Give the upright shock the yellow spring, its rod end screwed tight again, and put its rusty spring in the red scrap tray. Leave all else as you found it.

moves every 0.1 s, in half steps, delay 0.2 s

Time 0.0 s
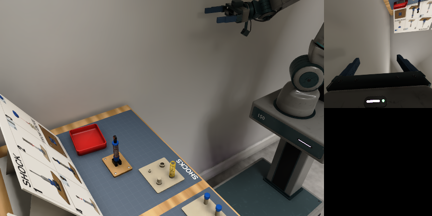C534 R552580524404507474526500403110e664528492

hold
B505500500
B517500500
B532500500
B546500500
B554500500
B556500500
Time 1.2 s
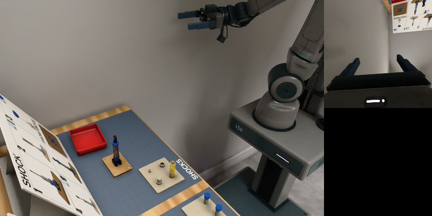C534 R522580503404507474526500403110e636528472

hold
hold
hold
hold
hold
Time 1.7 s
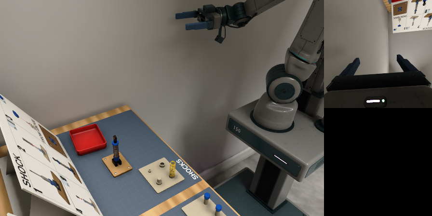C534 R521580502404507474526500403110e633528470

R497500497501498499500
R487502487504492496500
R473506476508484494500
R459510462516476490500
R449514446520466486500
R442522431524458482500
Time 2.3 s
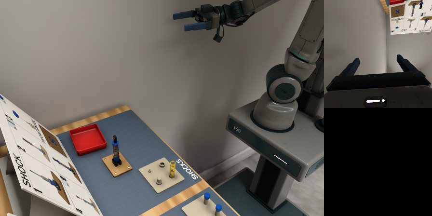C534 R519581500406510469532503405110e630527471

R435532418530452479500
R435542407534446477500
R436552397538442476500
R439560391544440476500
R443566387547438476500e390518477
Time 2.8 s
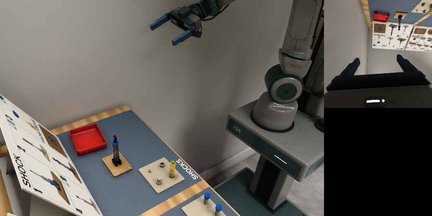C534 R503588480429536440568515428110e611526474

R449572387551438477500
R453576388554438480500
R457574393552442484500
R460570395554446489500
R462566397552448493500
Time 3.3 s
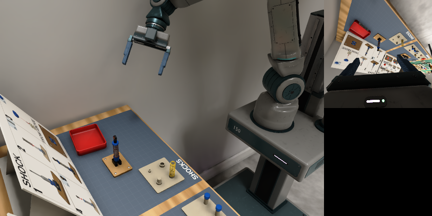C534 R489606450478576438598517487110e582532467

R465558402548454497500
R467552411542460503500
R473544417538466507500e460546435
R477536424533470507500e469542443
R482528436527476507500e476538451
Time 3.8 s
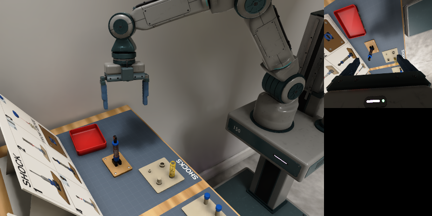C534 R479623423504597476592506538110e561545448

R486520449520482506500e486530460
R490512465513488504500e493520473
R494506483507494504500e497508486
hold
hold
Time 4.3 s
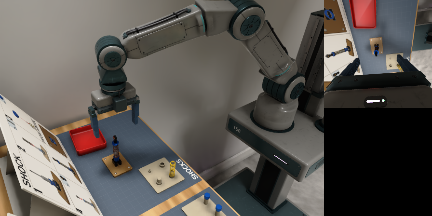C534 R475630407501600499582500557110e555554435

R500500500
hold
R500502500500500500478
R499506501
R499512501499500499463
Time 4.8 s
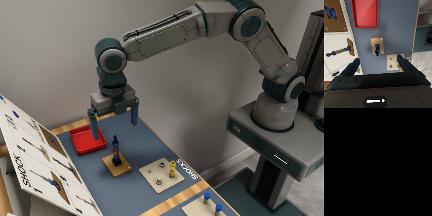C534 R474631406500600500582500557105e555554435

R497518503
R497520503499498499468
R497518503
R497518503
R499526501
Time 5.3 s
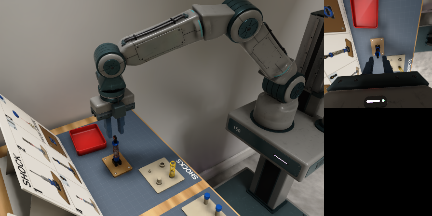C534 R474635407501600499581500558027e554556435

R500528500
R500516500
R500504500
hold
hold
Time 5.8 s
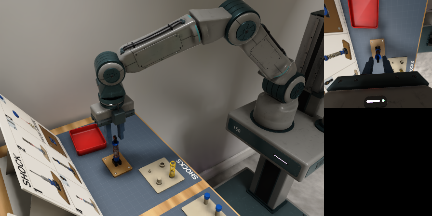C534 R474640407501600499581500558027e553557434

R500500500500500500474
hold
hold
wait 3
R500500500500488500500
R500500500500474500500
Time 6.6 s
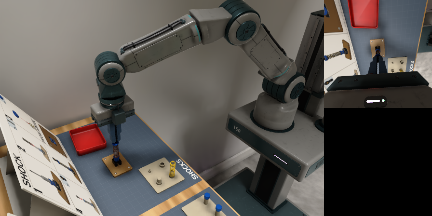C534 R474640407501600499581500558005e553557434

R500500500500456500500
R500500500500438500500
R500500500500416500500
R500500500499398499500
R499500501500390500500
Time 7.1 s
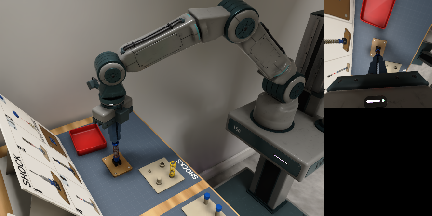C534 R474640407500600500553500585005e552557436

R497500500500390500500
R499500499500390500500
R499502499500390500500
R499502499500388500500
R499502499500388500500
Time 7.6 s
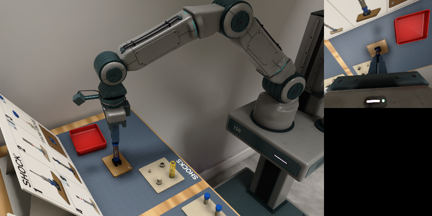C534 R474640407500600499456501590005e550556443

R499502499500388500500
R499502499500390500500
R499502499500390500500
R499502499500388500500
R499502499500388500500
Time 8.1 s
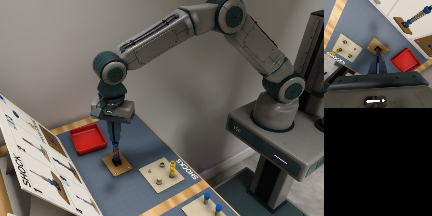C534 R474640407501600499400501507005e547557449

R500502500500390500500
R500502500500390500500
R500502500499388499500
R500502500499388499500
R500502500500388500500
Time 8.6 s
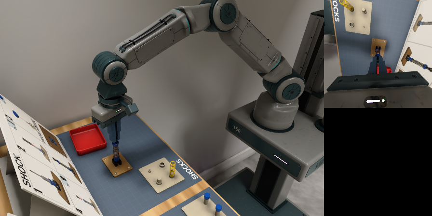C534 R473640407500600500443500418005e544559455

R500502500500390500500
R500504500500398500516
R500504500500434500500
hold
hold
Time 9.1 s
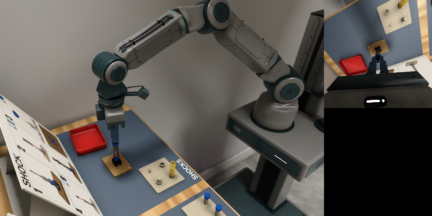C534 R473640407500600499537499407021e540562461

hold
hold
R500498500500544500500
R500498500500586500500e507494490
R500498500500604500500
R500500503500606500500
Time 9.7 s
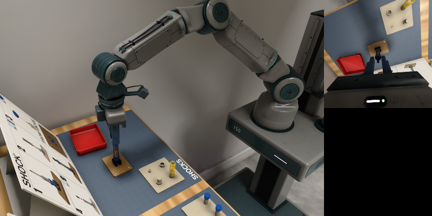C534 R473640407500600499529499404021e540562461

R501500499500604500500
R501500499500604500500
R500498500500604500500
R500498500500604500500
R500500500500606500500
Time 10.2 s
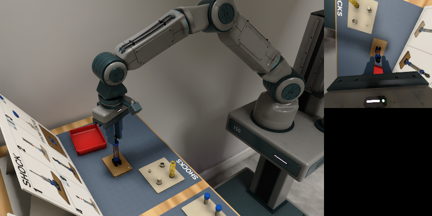C534 R473640407501600499437500422021e543559456

R500500500500606500500
R500500500500604500500
R500500500500604500500
R500500500500604500500
R501500501500604500500
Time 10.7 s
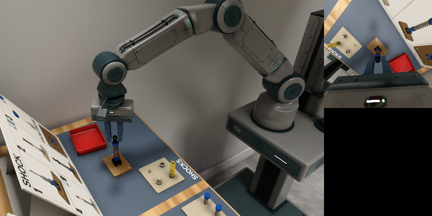C534 R473640407501600499400501509021e546557450

R500498500500604500500
R500498500500604500500
R500500500500606500500
R500500500500606500500
R500500500500604500500
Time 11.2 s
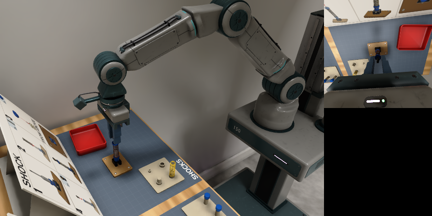C534 R473640407500600499452501588021e549556443

R501500499500604500500
R501500499500604500500
R500500500500604500500
R500500500500604500500
R500500500500604500500
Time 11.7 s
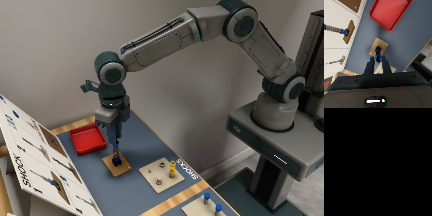C534 R474640407500600499547501588021e552557437

R500500500500606500500
R501500501500606500500
R501498501500604500500
R500498500500604500500
R499500499500604500500
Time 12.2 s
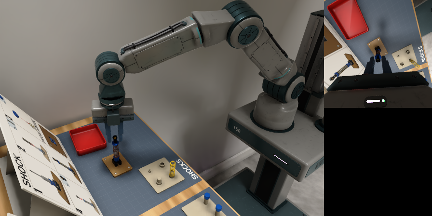C534 R473640407501600499599499510021e554558431

R500502500500604500500
R501500501500604500500
R500498500500598500500
R500500500500562500500
hold
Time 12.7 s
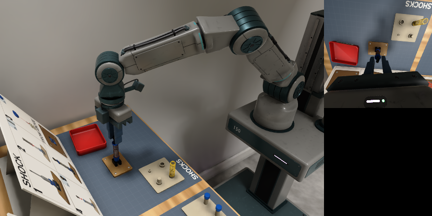C534 R473640407501600499564499423021e556560425

R500500500
R500500500501500501479
R500500500
hold
hold
